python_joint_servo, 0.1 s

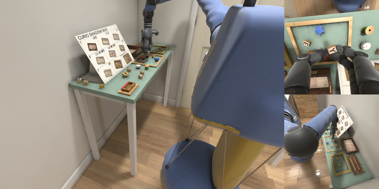R joints 140 55 -131 130 -74 22 78, 568 -337 883, 0 1 -100, 16 99 1, 13, tips 0 -19 176, 15 21 178, -15 14 176. Torso joints 473. Base. Camera 187 748 1258, 30 -77 -56, -93 -37 1
arm.servo_j([2.443, 0.954, -2.283, 2.277, -1.296, 0.379, 1.361])
arm.gripper.move(0.013)
arm.move_thumb(0.000, -0.019, 0.176)
arm.move_index(0.015, 0.021, 0.178)
arm.move_middle(-0.015, 0.014, 0.176)
torso.move(0.473)
base.move(0.000, 0.000, 0.000)

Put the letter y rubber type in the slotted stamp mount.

arm.servo_j([2.435, 0.897, -2.259, 2.297, -1.264, 0.392, 1.143])
arm.gripper.move(0.000)
arm.move_thumb(0.000, -0.013, 0.174)
arm.move_index(0.015, 0.013, 0.176)
torso.move(0.472)
